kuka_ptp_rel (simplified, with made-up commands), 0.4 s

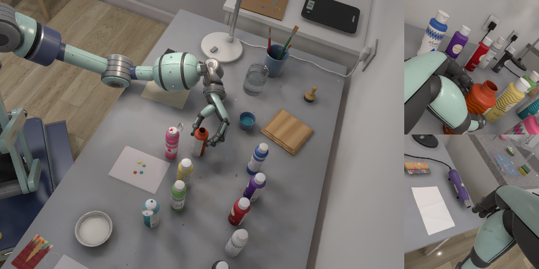R joints 110 15 -85 87 -107 90 -109, 589 18 1038, 0 0 -100, 100 0 0, 96, tips 15 -12 123, 21 106 124, 4 106 125, -13 107 122. L joints 8 49 57 63 88 -88 7, 418 681 859, 48 -77 -41, -85 -53 1, 35, tips 16 -20 124, 21 -70 125, 4 -71 125, -12 -66 122. Torso joints 260. Camera 898 395 1722, -47 28 -83, 35 93 11

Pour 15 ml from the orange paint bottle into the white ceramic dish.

L: PTP_REL {A1 2.97, A2 5.05, A3 -1.07, A4 2.72, A5 0.42, A6 -2.00, A7 7.88}
L: GRIP(19.9)
